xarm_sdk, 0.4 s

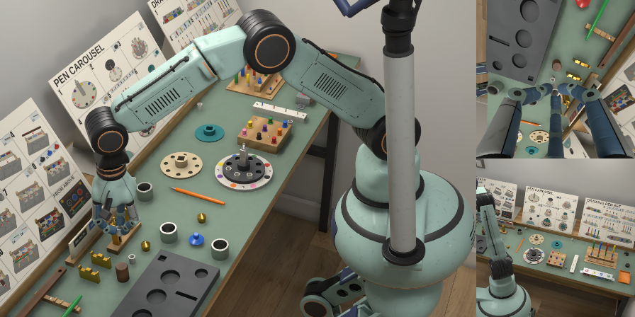R 486 313 153, 1 0 -100, 95 -30 1, 10, tips 0 -14 146, 11 7 146, -10 6 146. Base. Camera -34 1311 1187, 20 -77 -61, -97 -25 0
arm.set_servo_cartesian([486.3, 313.4, 153.2, 179.6, -0.2, 72.3])
arm.set_gripper_position(57)
arm.move_thumb(0.0, -14.0, 145.8)
arm.move_index(10.7, 6.6, 146.1)
arm.move_middle(-10.1, 5.9, 145.8)
base.move(0.0, 0.0, 0.0)

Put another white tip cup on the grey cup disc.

arm.set_servo_cartesian([441.3, 223.6, 157.4, 179.7, -0.3, 71.3])
arm.set_gripper_position(0)
arm.move_thumb(0.0, -6.6, 142.1)
arm.move_index(0.5, 0.0, 139.9)
arm.move_middle(-0.3, 0.5, 140.4)
base.move(-0.1, -0.1, 0.0)
